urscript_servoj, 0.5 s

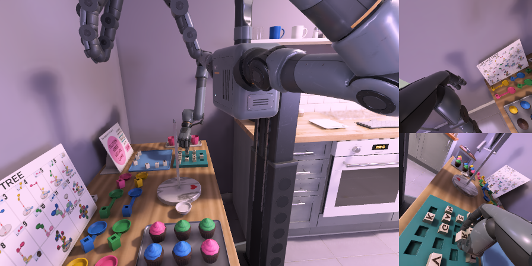R joints -30 105 -49 119 29 21 5, 217 -388 63, 1 0 -100, 50 86 1, 7, tips 17 30 123, 25 60 125, 6 45 63, -14 43 57. L joints -23 81 66 122 95 -97 20, 391 464 571, 0 0 -100, -100 0 0, 96, tips 17 13 122, 29 -106 123, 6 -107 125, -18 -107 121. Torso joints 790. Base. Camera 395 752 549, -21 -93 -31, -97 23 -3
servoj([-0.5237, 1.8395, -0.8562, 2.0711, 0.5041, 0.3647, 0.0924]) # right
rq_move(238) # right
set_thumb([0.017, 0.030, 0.123]) # right
set_index([0.025, 0.060, 0.125]) # right
set_middle([0.006, 0.045, 0.063]) # right
set_ring([-0.014, 0.043, 0.057]) # right
servoj([-0.3984, 1.4177, 1.1604, 2.1275, 1.6527, -1.6884, 0.3525]) # left
rq_move(0) # left
set_thumb([0.017, 0.013, 0.122]) # left
set_index([0.029, -0.106, 0.123]) # left
set_middle([0.006, -0.107, 0.125]) # left
set_ring([-0.018, -0.107, 0.121]) # left
set_torso([0.790])
set_base([0.000, 0.000, 0.0000])

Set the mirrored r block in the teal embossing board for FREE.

servoj([-0.4989, 1.7950, -0.8775, 2.0363, 0.4443, 0.3566, 0.1290]) # right
rq_move(255) # right
set_thumb([0.020, 0.042, 0.120]) # right
set_index([0.024, 0.048, 0.121]) # right
set_ring([-0.013, 0.043, 0.057]) # right
servoj([-0.3981, 1.4176, 1.1610, 2.1286, 1.6529, -1.6890, 0.3536]) # left
